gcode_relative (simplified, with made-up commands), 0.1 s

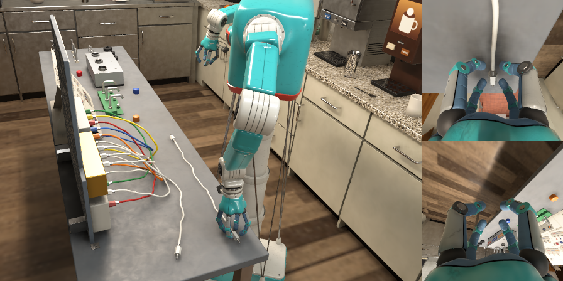R 305 -331 244, 22 -10 -97, 92 35 17, 38, tips 0 -25 123, 26 0 123, 0 26 123, -26 0 123. L 16 501 17, -15 20 -97, -18 -97 -17, 36, tips 0 24 123, 25 0 123, 0 -25 123, -25 0 123. Base. Camera -42 1386 881, 14 -84 -52, -98 -21 6

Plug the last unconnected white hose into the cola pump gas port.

T1 G91 G1 X0.0 Y0.0 Z0.0 A0.0 B0.0 C0.0 S37.4
T2 G91 G1 X-0.1 Y-0.2 Z-0.7 A0.0 B0.0 C0.0 S35.0
T2 M100 (thumb) 0.0 -2.3 -0.4
T2 M100 (index) -2.2 0.0 0.1
T2 M100 (middle) 0.0 2.6 -0.5
T2 M100 (ring) 2.5 0.0 -0.1
